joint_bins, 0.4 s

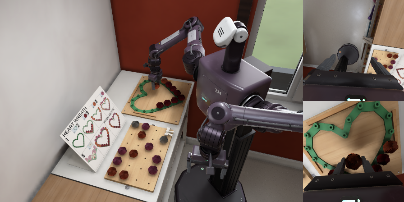R joints 73 131 -110 106 -55 3 -54, 89 -594 87, 0 0 -100, -89 -45 0, 49. L joints 165 50 -141 125 -78 42 -165, 371 256 385, 0 0 -100, 72 -70 0, 110. Torso joints 803. Base. Camera 768 614 1213, -34 -65 -67, -87 50 -4

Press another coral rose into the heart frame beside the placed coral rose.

120 119 118 65 139 167 86 80 128 128 128 128 128 128 127 255 127 128 128 128
